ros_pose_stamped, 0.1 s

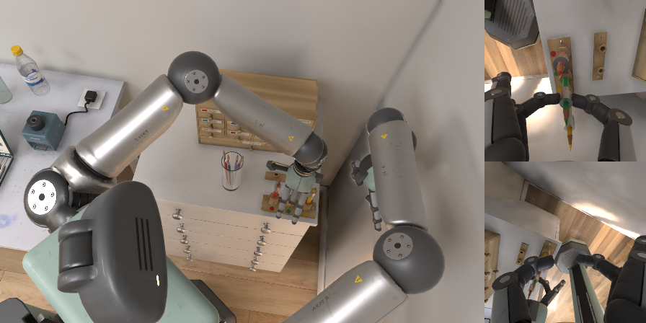R 636 -173 211, -2 -4 -100, -41 -91 5, 31, tips 0 -25 129, 23 102 130, 0 23 131, -23 102 129. L 552 -28 113, 1 -1 -100, 90 43 0, 12, tips 0 16 129, 23 -87 141, 0 -13 130, -23 -89 140. Base. Camera 86 -195 1125, 37 30 -88, 70 -71 5
right_pose: {position: {x: 0.6358, y: -0.1731, z: 0.2115}, orientation: {x: 0.978, y: -0.208, z: -0.006, w: 0.024}}
right_gripper: {position: 0.0310}
right_thumb: {thumb_x: 0.0000, thumb_y: -0.0253, thumb_z: 0.1289}
right_index: {index_x: 0.0230, index_y: 0.1022, index_z: 0.1296}
right_middle: {middle_x: 0.0000, middle_y: 0.0234, middle_z: 0.1307}
right_ring: {ring_x: -0.0230, ring_y: 0.1025, ring_z: 0.1292}
left_pose: {position: {x: 0.5522, y: -0.0277, z: 0.1132}, orientation: {x: 0.534, y: 0.845, z: 0.000, w: 0.005}}
left_gripper: {position: 0.0117}
left_thumb: {thumb_x: 0.0000, thumb_y: 0.0162, thumb_z: 0.1285}
left_index: {index_x: 0.0230, index_y: -0.0873, index_z: 0.1408}
left_middle: {middle_x: 0.0000, middle_y: -0.0132, middle_z: 0.1299}
left_ring: {ring_x: -0.0230, ring_y: -0.0892, ring_z: 0.1399}
base: {forward: 0.0000, left: 0.0000, turn_left: 0.000}

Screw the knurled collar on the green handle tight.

right_pose: {position: {x: 0.6360, y: -0.1731, z: 0.2114}, orientation: {x: 0.978, y: -0.208, z: -0.006, w: 0.025}}
right_gripper: {position: 0.0313}
right_thumb: {thumb_x: 0.0000, thumb_y: -0.0247, thumb_z: 0.1288}
right_index: {index_x: 0.0230, index_y: 0.1018, index_z: 0.1301}
right_middle: {middle_x: 0.0000, middle_y: 0.0237, middle_z: 0.1308}
right_ring: {ring_x: -0.0230, ring_y: 0.1025, ring_z: 0.1291}
left_pose: {position: {x: 0.5522, y: -0.0280, z: 0.1130}, orientation: {x: 0.573, y: 0.819, z: 0.001, w: 0.005}}
left_gripper: {position: 0.0000}
left_thumb: {thumb_x: 0.0000, thumb_y: -0.0023, thumb_z: 0.1161}
left_index: {index_x: 0.0230, index_y: -0.0845, index_z: 0.1425}
left_middle: {middle_x: 0.0000, middle_y: 0.0150, middle_z: 0.1093}
left_ring: {ring_x: -0.0230, ring_y: -0.0894, ring_z: 0.1400}
base: {forward: 0.0001, left: 0.0000, turn_left: 0.000}
